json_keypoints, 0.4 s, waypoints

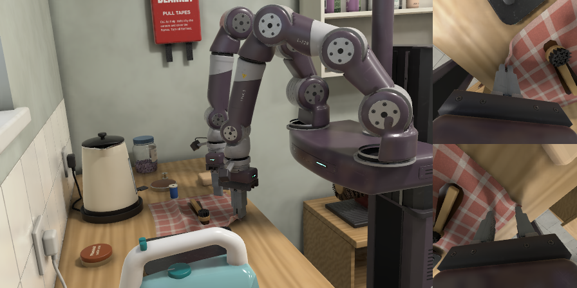R 342 -207 29, -1 0 -100, -62 -78 1, 42. L 340 -27 25, 1 0 -100, 66 -75 0, 3. Base. Camera 624 969 478, -22 -94 -25, -97 24 -7
{"right": {"points": [343.5, -207.0, 148.7, 361.3, -182.4, 28.4, 322.5, -231.1, 28.9]}, "left": {"points": [339.6, -27.2, 145.0, 347.9, -36.0, 25.0, 332.7, -18.8, 24.9]}, "base": [0.0, 0.0, 0.000]}

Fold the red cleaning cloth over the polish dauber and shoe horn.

{"right": {"points": [342.7, -211.8, 136.9, 360.6, -187.4, 16.7, 321.8, -236.0, 17.1]}, "left": {"points": [339.7, -27.3, 144.8, 348.9, -37.0, 24.8, 332.0, -17.9, 24.7]}, "base": [-0.1, 0.0, 0.000]}
